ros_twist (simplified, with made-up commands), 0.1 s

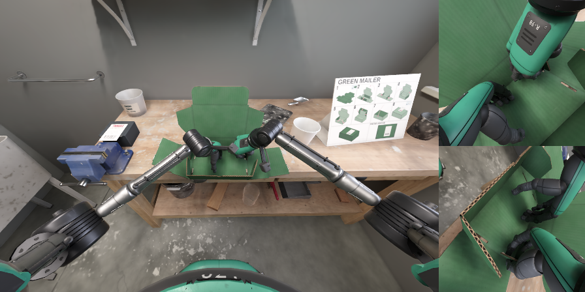R 516 -119 25, 40 -35 -85, 20 94 -29, 20, tips 14 41 123, 23 53 121, 2 98 124, -12 88 122, -27 70 109. L 476 8 19, -7 -9 -99, -97 23 5, 60, tips 15 -9 125, 21 -84 126, 4 -84 124, -12 -85 121, -28 -87 109. Base. Head 0 43. Camera 96 0 504, 70 0 -71, 0 -100 0

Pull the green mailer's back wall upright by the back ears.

right_twist: {linear: {x: -0.001, y: 0.001, z: -0.012}, angular: {x: 0.00, y: 0.00, z: 0.00}}
right_gripper: {position: 0.005}
right_thumb: {thumb_x: 0.000, thumb_y: 0.000, thumb_z: 0.000}
right_index: {index_x: 0.000, index_y: 0.000, index_z: 0.000}
right_middle: {middle_x: 0.000, middle_y: 0.000, middle_z: 0.000}
right_ring: {ring_x: 0.000, ring_y: 0.000, ring_z: 0.000}
right_little: {little_x: 0.000, little_y: 0.000, little_z: 0.000}
left_twist: {linear: {x: 0.000, y: 0.005, z: 0.110}, angular: {x: 0.01, y: -0.09, z: -0.01}}
left_gripper: {position: 0.069}
left_thumb: {thumb_x: 0.000, thumb_y: 0.000, thumb_z: 0.000}
left_index: {index_x: 0.000, index_y: 0.000, index_z: 0.000}
left_middle: {middle_x: 0.000, middle_y: 0.000, middle_z: 0.000}
left_ring: {ring_x: 0.000, ring_y: 0.000, ring_z: 0.000}
left_little: {little_x: 0.000, little_y: 0.000, little_z: 0.000}
cmd_vel: {linear: {x: 0.000, y: 0.000}, angular: {z: 0.00}}
head: {pan: 0.00, tilt: 0.00}
